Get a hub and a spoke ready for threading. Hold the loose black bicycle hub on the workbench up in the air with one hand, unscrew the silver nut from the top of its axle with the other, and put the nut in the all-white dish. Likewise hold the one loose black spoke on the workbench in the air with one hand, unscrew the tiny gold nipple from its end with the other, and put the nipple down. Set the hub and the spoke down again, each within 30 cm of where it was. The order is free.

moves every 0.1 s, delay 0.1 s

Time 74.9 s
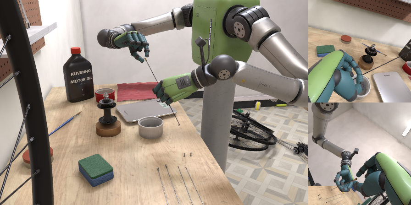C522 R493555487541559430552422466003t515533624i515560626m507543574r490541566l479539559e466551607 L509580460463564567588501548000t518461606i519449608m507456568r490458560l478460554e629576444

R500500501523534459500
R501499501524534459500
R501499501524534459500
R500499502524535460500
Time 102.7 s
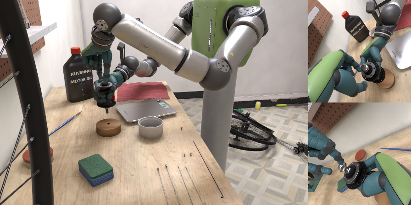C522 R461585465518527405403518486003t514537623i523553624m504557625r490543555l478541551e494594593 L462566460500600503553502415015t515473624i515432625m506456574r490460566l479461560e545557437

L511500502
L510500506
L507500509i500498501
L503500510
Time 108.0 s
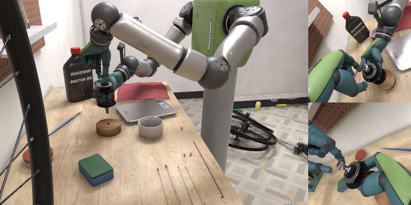C522 R461585465518527405403518486002t515537623i524552624m507556624r490543555l478541551e494594593 L461565461501600504553502415015t515474624i515432625m506456574r490460566l479461560e545556437

L511500501
L509500505
L507500508
L503500511
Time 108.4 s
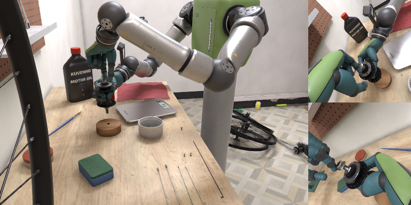C522 R461585465518526405403518486002t515537623i524552624m507556624r490543555l478541551e494594593 L466565461501600504553502415013t515474624i515435625m506456574r490460566l479461560e548558436

L499499511i500497501
L495499510i500496501
L492500507i499495501
L489501503i499496501
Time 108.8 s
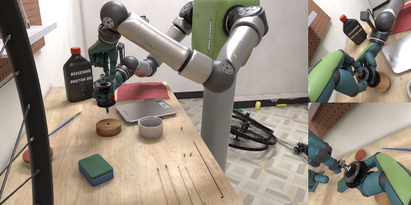C522 R461585465518527405403518486002t516537623i524553624m507556624r490543555l478541551e494594593 L465565465501600504553502415013t515474624i516435625m506456574r490460566l479461560e547558436

L488501499i499497500
L491500494
L494500491i500501500
L497501490i500502500
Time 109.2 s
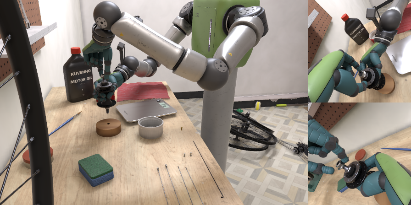C522 R461585465519527405403518486002t516537623i524553624m507556624r490543555l478541551e494594593 L461565465502600504553502415016t515473624i515429626m506456574r490460566l479461560e543557438

L501501490i500503499
L505500491i500503499
Ri497488495m498486492 L508500493i500503499
L511499497
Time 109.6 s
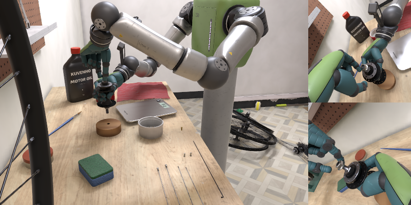C522 R461585465518527405403518486002t515537623i523552624m507556624r490543555l478541551e494594593 L461565461501600504553502415015t515474624i515431625m506456574r490460566l479461560e544556438

L511500501i500502500
L509500505
L507500508
L504499511i500498501
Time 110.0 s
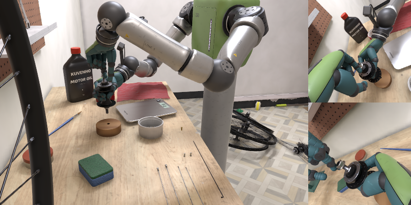C522 R461585465518527405403518486001t515538623i523553624m509555624r490543555l478541551e494594593 L465565461501600504553502415013t515474624i515435625m506456574r490460566l479461560e548557436

L499499511
L494500510i500497501
L491500508i499496501
L488500505i499496500
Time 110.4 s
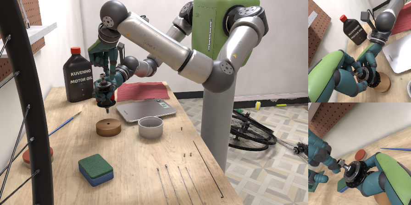C522 R461585465519527405403518486001t516538623i523553624m509555624r490543555l478541551e494594593 L465565465501600504553502415013t515474624i516435625m506456574r490460566l479461560e547558437

L487501503
Rt505523490m496486491 L492501501
hold
L500499500500500500500i500501500
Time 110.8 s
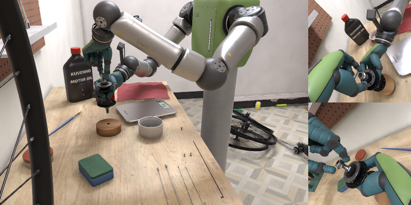C522 R461585465519527405403518486002t515538623i523553624m503556624r490543555l478541551e494594593 L461565467502600504553502415015t515473624i515431625m506456574r490460566l479461560e543557439

Rm503488493l500501500
L500500500t500498500i500503500
L499501500500500498500t500497500
Rt505523490m502487492 L498501501500500497500t501493498i501507498m500500498r500500498l500500498
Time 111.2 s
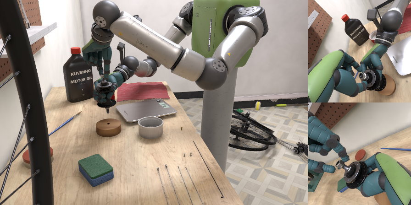C522 R461585465518527405403518486002t515537623i523553624m503556624r490543555l477542550e494594593 L461565467502600504553502415014t515473624i515433625m506456574r490460566l479461560e543557439

L498500501500500498500t500497500i500504500m500500501r500500501l501500500
L500500501500500499500t500497500i500503500m500500501r500500501
Li499497501l500500501
L500500500t500498501
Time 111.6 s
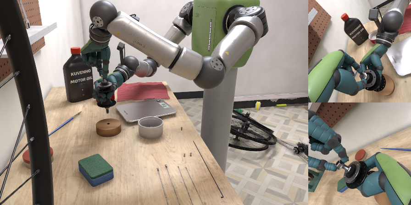C522 R461585465518527405403518486001t515537622i523553624m507556624r490543555l477542550e494594593 L460565467505600504553501415007t516469624i515436625m506457574r490460566l479461559e541556440

Lt500501500i500502499
Lt500496499i501508498m500500498r500500499l500500499
Rm498486492 Lt500492497i501512497m500500497r500500497l501500497
L500500500500496500500t501490497i502511497m500500497
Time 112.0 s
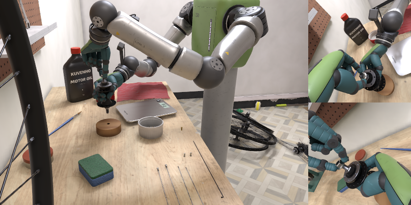C522 R461585465518527405403518486001t515537622i523553624m507556624r490543555l477542550e494594593 L460565467505600504553500415006t515468624i515437625m506456574r490460566l478461560e541556440

L500500500499477499500t500492498i501508498m500500497r500500497l501499497
L500500500498457498500t501492498i501508498m500500497r500500497l501500497e524505486
L501500500498447498500t501491497i501509497m500500497r500500497l500500498e523504486
L501500500498445498500t501490497m500500497r500500497l500500498
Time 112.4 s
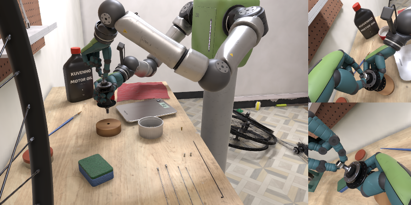C522 R461585465518527405403518486002t515537622i523553624m504556624r490543555l477542550e494594593 L460565467506600504578498438004t515467624i516439625m506456570r490460562l479460556e546557437

L500500501498445498500
L500500500497445498500m500500497r500499497l500499498
Rt504522491m501486492 L499500500497444498500
L499499501498445498500m500500497l500499498e473490514
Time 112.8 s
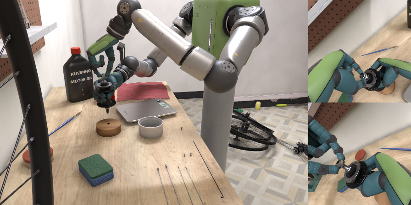C522 R461585465518527405403518486002t515537622i523553624m504556624r490543555l477542550e494594593 L460565467505600504599494515004t515466624i516440625m506456567r490460559l479460553e548557435

L500498501498450498500t502490497i501509498m500500497r499499499e474477510
L500498501498456498500e476467507
L499497501498463498500e481457503
L499495500499474498500m500499499r500499499l500499499e487456501
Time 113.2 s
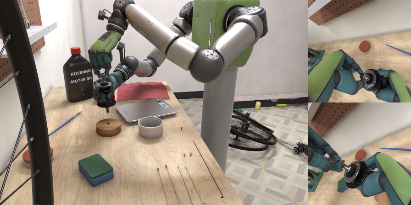C522 R461585465518527405403518486002t515537622i523553624m503556624r490543555l477542550e494594593 L460565467504600504562494579004t515466624i516440625m507456563r490459557l478459552e538549440

L499491499499484498500e493463500
L500488499500493499500e496475500
L500486500t501494498i501506498r500499499e499483500
Rt503522491m502486491 L500487499t501497499i500503499m500500501r500499500l501500501e499487500
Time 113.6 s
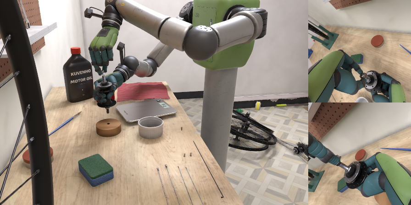C522 R461585465519527405403518486002t515537622i523553624m503556624r490543555l477542550e494594593 L460561467505600504538495592004t516466624i516440625m507455562r490458556l478458551e535534440

L499489499m500501502r500500502l501501502e499490500
Lm500501503
Lr500501502l500501502
hold
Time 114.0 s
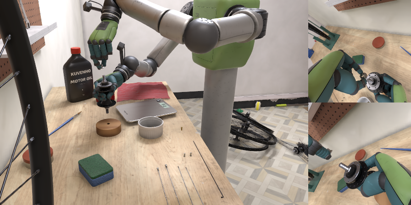C522 R461585465518527405403518486001t515537622i523552624m509555623r490543555l477542550e494594593 L460557467505600504538495592005t516467624i515439625m507456564r490458558l479459552e534530440

hold
R500504501499500502500 L504502501499503500500
R500508502498500503500 L508506501497506499500e508496493
R500513502497500503500 L512510500496510499500e513491489
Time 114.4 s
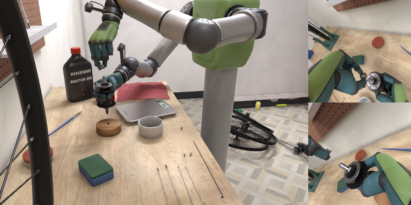C522 R461586465518526405402516486001t515537622i523552624m509555623r490543555l477542550e495594593 L461558467505600503541495591005t516467624i515439625m507456565r490459559l478459553e535530439

R500516502498500503500 L515512500495513499500e518489487
R500515501499500502500 L518514500494516498500m500500502r500500501e520491486
R501511500 L520516500493517498500e521497486
R500506500 L521516500493518498500
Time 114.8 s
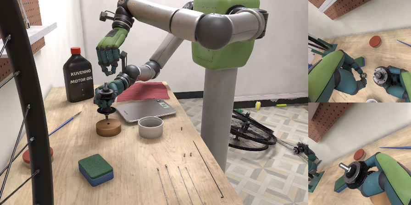C522 R461592466517524405402512485001t515537622i523552624m509555623r490543555l477542550e499598595 L469564466507599491562503579005t516467624i515439625m507456567r490459559l478459554e544526432

L521517500493518498500
Rt504522491 L520517500493518498500
L521517500493517498500
L521517501493517498500
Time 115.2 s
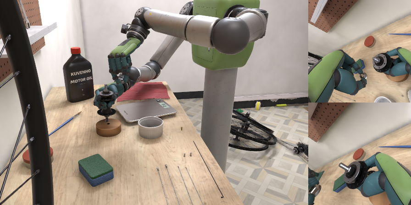C522 R461593466517524405402512485001t515538622i523552624m509555623r490543555l477542550e499598595 L477571466506598480579507561005t516467624i515439625m507456567r490459560l478459554e552528428

L521517501493518498500
L521517500494518498500
L522517499494517498500
L521517499493517498500
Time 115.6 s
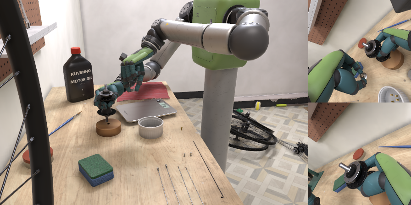C522 R461593466517524405402512485001t515538622i523552624m509555623r490543555l477542550e499598595 L486578466502595469592510537005t516467624i515439625m507456567r490459560l478459554e562531424

L521517500493518498500
L522518500493518498500
Rt505522491m496486492 L521518499493517498500
L517519499494514498500
